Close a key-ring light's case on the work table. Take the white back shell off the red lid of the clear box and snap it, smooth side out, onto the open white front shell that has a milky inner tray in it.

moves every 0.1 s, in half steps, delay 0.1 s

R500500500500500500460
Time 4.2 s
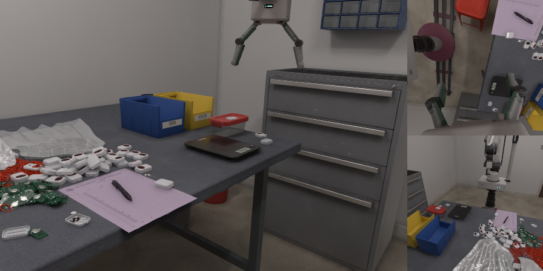C516 R535514439500600501407500538126e624402365

R498502516499506502460
R498508540498516506460
R496514574499528512465
R495520603499538514500
R494522619498546516500
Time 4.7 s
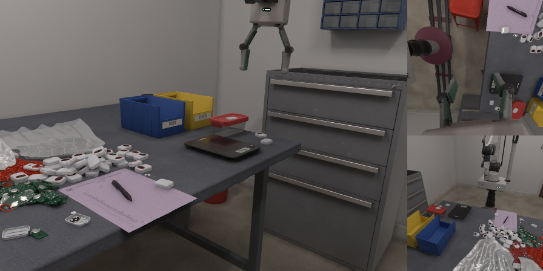C516 R535516447496600500412496547078e621402367

R492524627497550518500
R494526629499552519500
R494528629499552519500
R492532627499552519500
R492532627499552519500
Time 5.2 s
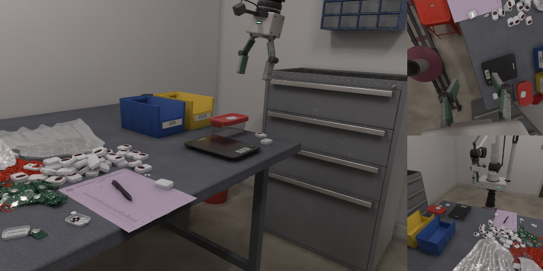C516 R533521474483599502437488576077e612404381

R493534626500554520500
R493536626500556520500
R493538626499558522500
R493540626498558520500
R494542624499558522500
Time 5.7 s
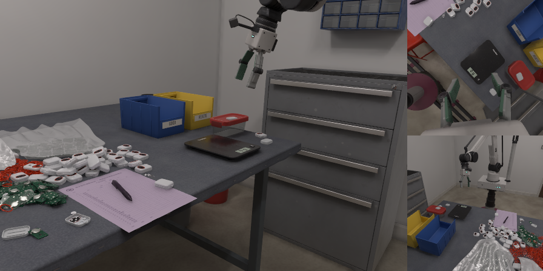C516 R531529501471595510475482595077e605410398

R494544624499560522500
R493546623499560522500
R496550623498562523500
R494552621498564523500
R495554620498566523500
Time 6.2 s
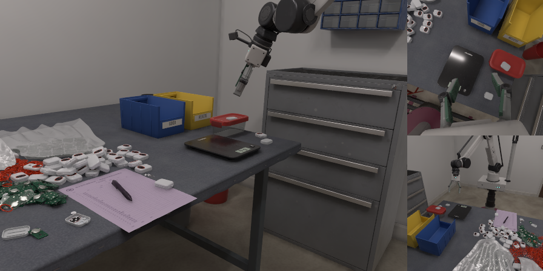C516 R530539528463590523522484596077e600419416

R495558617498566523500
R496562615500566524500
R496560608498564523500
R497556594499558522500
R496546574500548517500
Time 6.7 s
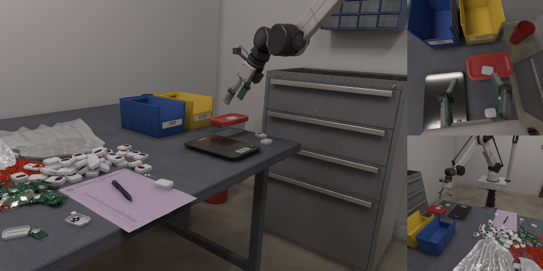C516 R529552553463584540566494575077e595431432

R499534553501536513500
R498522533500524507500
hold
hold
hold
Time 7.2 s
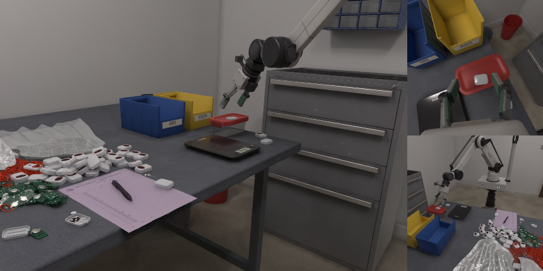C516 R529558562466582547581500559077e592439439

R502502501500500500477
R505508511
R508518520
R507530525500502500500
R505540521
R503542512
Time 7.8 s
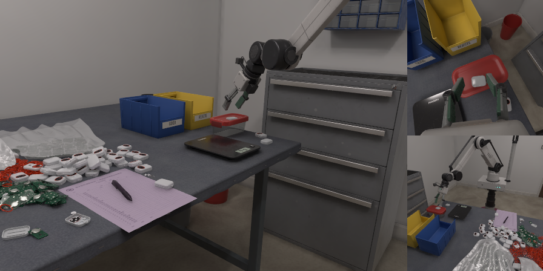C516 R530560564466582547581500558054e592442441

R503538507
R500530503
R500526500
R500520500
R500516500
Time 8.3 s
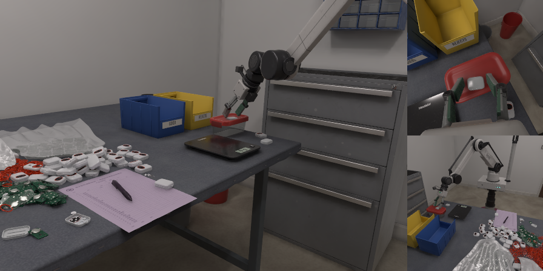C516 R530568566466581547582500558054e591447445

hold
hold
R500504500500500500490
R500504500500500500490
R500504500500500500490
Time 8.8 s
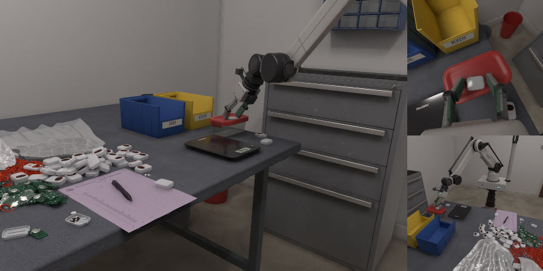C516 R530570566466581548582500558054e590448445

R500504500500500500483
hold
hold
hold
hold
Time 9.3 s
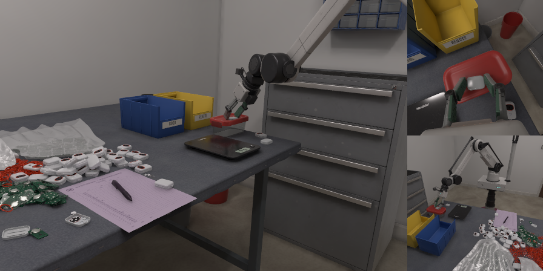C516 R530569566466581548582500558043e590447445

hold
hold
R494480491498498499500
R485458477498492499500
R468442445500482500500
R455442416500472500500
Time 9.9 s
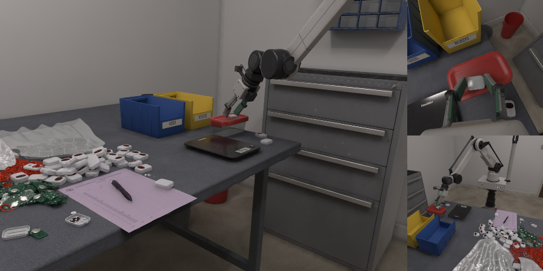C516 R529565564465582546580500560043e591445444

R442456396500464500500
R437468386500460500500
R433482380499458502500
R433490378499458502500
R433496378499458502500
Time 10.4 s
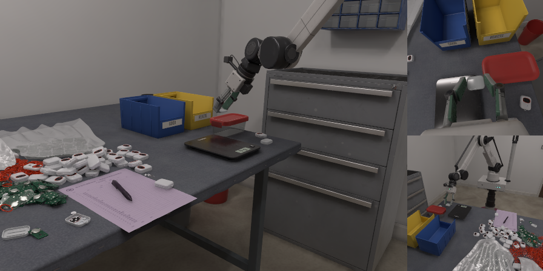C516 R516558541454581536561500579043e590435433

R432500379500458500500
R432504379500458500500
R434506379498458499500
R434508379497458500500
R434508379497458500500
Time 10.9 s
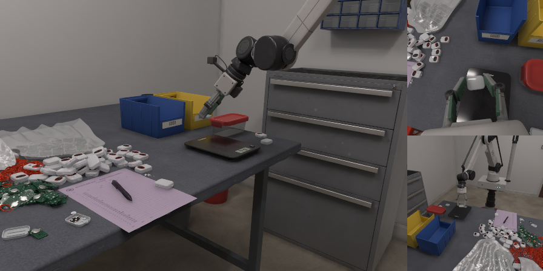C516 R502558515446581521534499594043e586430425

R434510379499458502500
R434512379500458500500
R434514379500458500500
R434514379500458500500
R434514379498458499500
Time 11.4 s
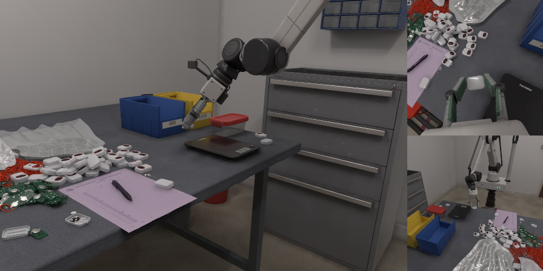C516 R487560489442581503504499600043e581428419

R434514379498458499500
R436516380497458500500
R436518380499460502500
R436518380499460502500
R436516380500458500500
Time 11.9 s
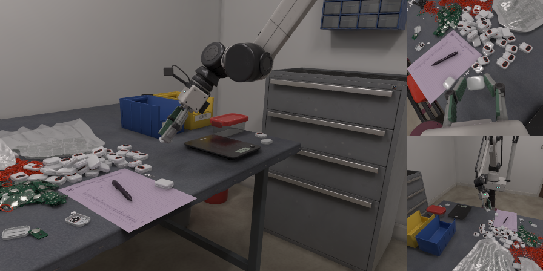C516 R473564463444581485474499597043e572430414

R436518380498458499500
R436518380498458499500
R436518380500460500500
R437518378500460500500
R436520380499460502500
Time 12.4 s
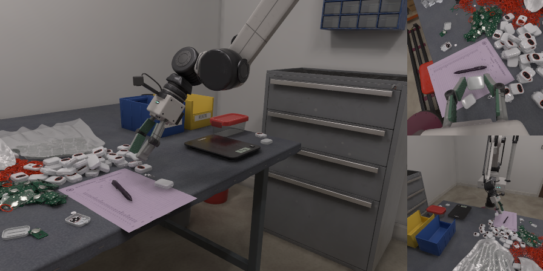C516 R458568434452582468444499583043e560435406

R438520381497458500500
R438520381499458502500
R439518382500460500500
R442516389500462500500
R448514401500466500500
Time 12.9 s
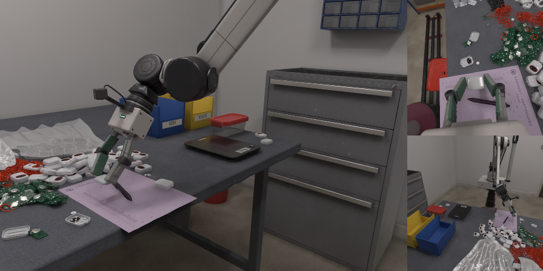C516 R446572411463582456423499564043e551440400

R457514420500472500500
R467510437500478500500
R477506456498486499500
R487504471497490500500
R492502484
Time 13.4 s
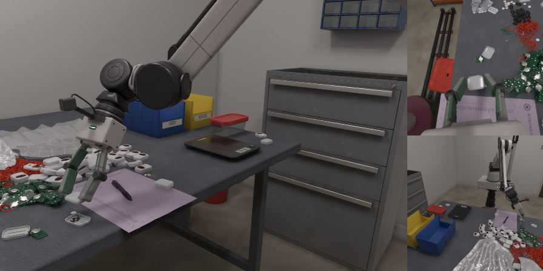C516 R438574396472582450413500549043e543446394

hold
hold
hold
R507518500500494500500
R511534498500490500500
R511542498500490500500
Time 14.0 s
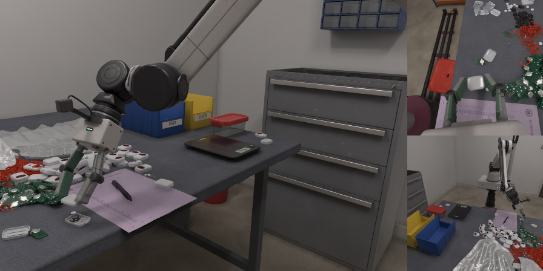C516 R438576395473581448411500546043e541448394

R507536500
R503528500
R500522500
R500518500
R500516500
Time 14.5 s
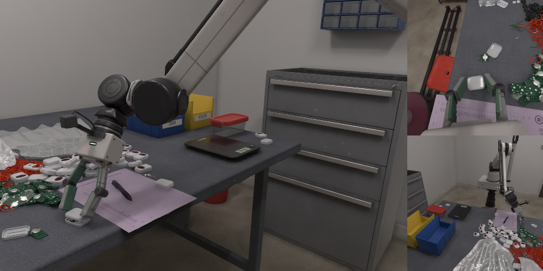C516 R439582394475581447410500543043e539452395

R500516500
R500514500
R500514500
R500518500
hold
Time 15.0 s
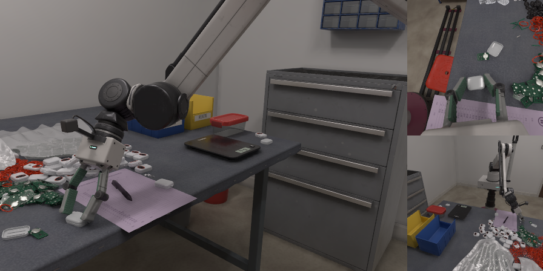C516 R439584394475581447410500543043e538453396

R500516500
R500508500
R500498500
R500488500
R500478500
R500478500
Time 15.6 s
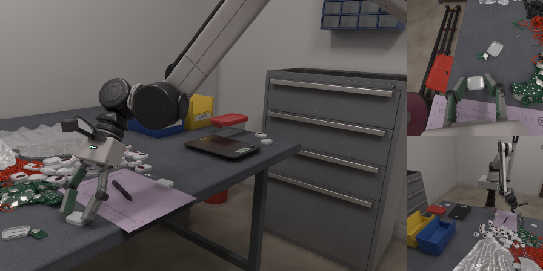C516 R439584395475581447410500543043e539452396

hold
hold
hold
hold
R500508500
R500518500
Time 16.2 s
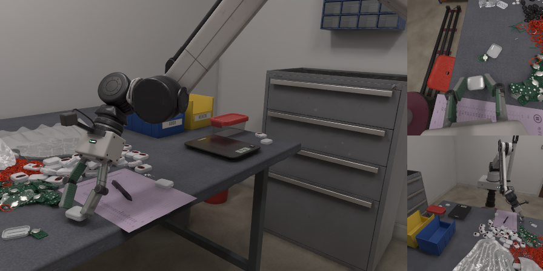C516 R439581394475581447410500543043e540451395

R500522500
R500518500
R500510500
R500504500500500500518
hold
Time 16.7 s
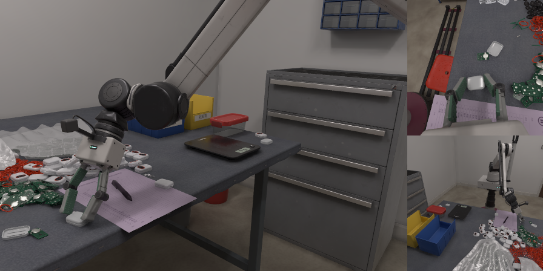C516 R439584394475581447410500543043e538453396

hold
hold
R500498500
R499482502
R500458503500500500540
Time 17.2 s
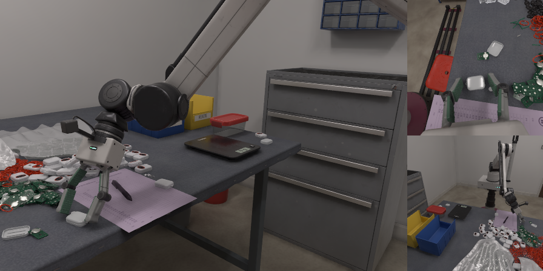C516 R439584394475581447410500543061e538453396

R503428510500500500540
R510406517500500500540
R516396529500500500540
R520396537500500500540
R519414538
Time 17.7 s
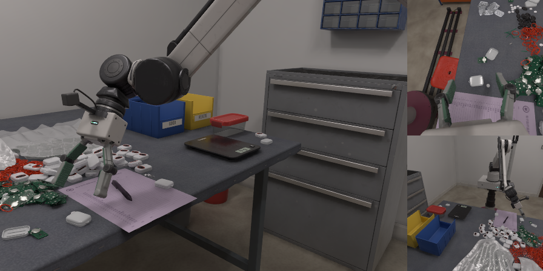C516 R440569397475581448410500543100e545444395

R517436534
R511464523
hold
hold
hold
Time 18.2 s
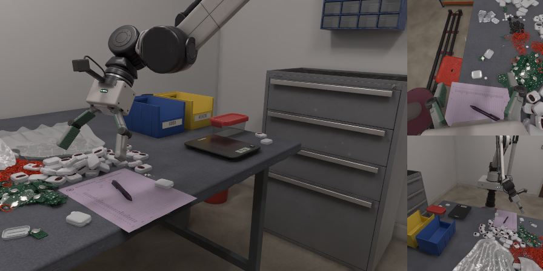C516 R443556403475581448410500543126e552437395

R500500500
hold
hold
hold
hold
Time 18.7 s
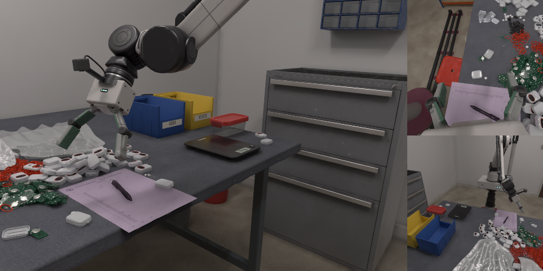C516 R443556403475581448410500543126e552437395

hold
hold
hold
hold
hold
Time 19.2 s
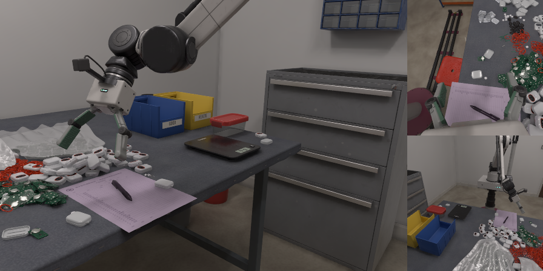C516 R443556403475581448410500543126e552437395

done
